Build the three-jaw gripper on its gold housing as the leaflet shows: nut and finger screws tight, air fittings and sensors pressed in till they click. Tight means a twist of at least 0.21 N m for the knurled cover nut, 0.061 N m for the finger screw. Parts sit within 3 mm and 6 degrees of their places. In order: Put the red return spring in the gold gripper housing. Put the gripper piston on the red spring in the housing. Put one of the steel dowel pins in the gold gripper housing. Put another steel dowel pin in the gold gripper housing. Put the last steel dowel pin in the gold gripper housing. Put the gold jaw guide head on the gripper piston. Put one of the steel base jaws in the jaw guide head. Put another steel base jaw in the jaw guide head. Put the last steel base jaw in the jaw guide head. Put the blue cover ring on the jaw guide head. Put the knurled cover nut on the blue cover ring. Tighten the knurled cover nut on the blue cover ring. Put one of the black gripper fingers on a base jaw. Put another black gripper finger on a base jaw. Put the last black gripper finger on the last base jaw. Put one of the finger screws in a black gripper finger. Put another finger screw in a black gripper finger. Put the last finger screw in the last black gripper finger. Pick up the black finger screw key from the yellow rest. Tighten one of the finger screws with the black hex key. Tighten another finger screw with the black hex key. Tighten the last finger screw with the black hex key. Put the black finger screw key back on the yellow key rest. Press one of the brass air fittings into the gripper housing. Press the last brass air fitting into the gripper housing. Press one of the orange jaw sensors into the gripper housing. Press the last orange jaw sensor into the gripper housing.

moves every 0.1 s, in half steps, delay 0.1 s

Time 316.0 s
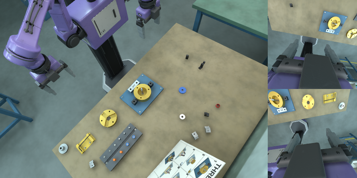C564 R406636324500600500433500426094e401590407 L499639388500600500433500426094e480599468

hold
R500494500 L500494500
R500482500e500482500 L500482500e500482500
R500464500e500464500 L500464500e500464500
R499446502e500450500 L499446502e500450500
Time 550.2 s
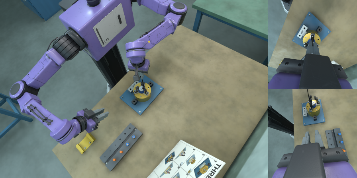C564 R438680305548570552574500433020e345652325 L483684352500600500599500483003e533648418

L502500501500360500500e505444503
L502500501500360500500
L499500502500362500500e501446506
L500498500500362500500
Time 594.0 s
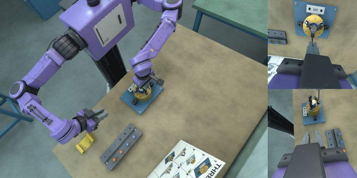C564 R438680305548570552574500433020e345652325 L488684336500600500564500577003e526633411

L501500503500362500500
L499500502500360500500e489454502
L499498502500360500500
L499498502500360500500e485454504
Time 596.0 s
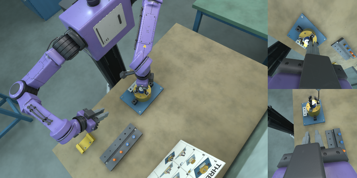C564 R438680305548571552574500433020e345651325 L488684336500600500483500402003e506599413

L497504501
L497508501
L497510501
L500510500
hold
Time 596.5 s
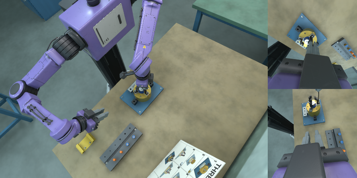C564 R438680305548571552574500433020e345651325 L488685336500600500483500402003e506599412

hold
hold
L500504500
L500498500
hold
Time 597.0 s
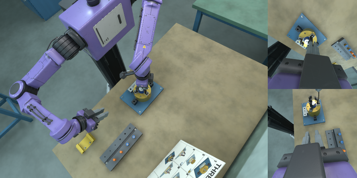C564 R438680305548570552574500433020e345652325 L488685336500600500483500402003e506599412

L503498499
L502504501
L502508501
L500508500
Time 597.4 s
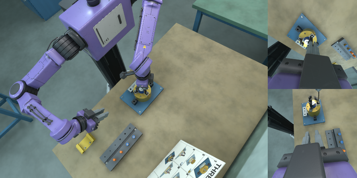C564 R438680305548570552574500433020e345652325 L488685336500600500483500402003e506599412

hold
hold
L499504502500550500500e523516501
L499504502500600500500
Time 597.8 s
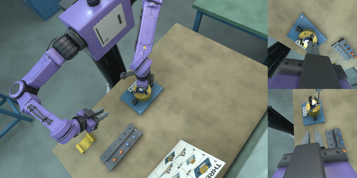C564 R438680305548571552574500433020e345652325 L488686336500600500481500402003e506600412

L501504503501634503500
L501504503501642503500e552542502
L502504504502644501500
L502504504502644501500e546550500
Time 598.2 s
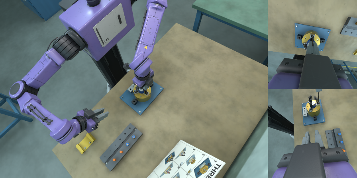C564 R438680305548570552574500433020e345651325 L488686337500600499417500444003e515606413

L503504502502644501500
L503504502503644499500e537556499
L503504502501646498500
L503504502500646500500e529560496
